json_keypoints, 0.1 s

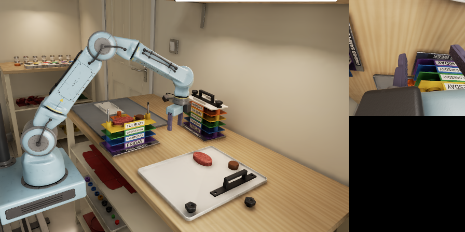R 566 -185 122, -1 1 -100, -94 -35 1, 65. Base. Camera -85 -985 546, 57 74 -36, 80 -60 6
{"arm": {"points": [566.8, -185.8, 242.2, 605.6, -169.7, 122.0, 525.6, -199.3, 122.5]}, "base": [0.0, 0.0, 0.000]}

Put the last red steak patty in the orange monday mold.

{"arm": {"points": [591.2, -202.1, 203.9, 633.2, -195.0, 83.8, 548.8, -207.7, 83.9]}}
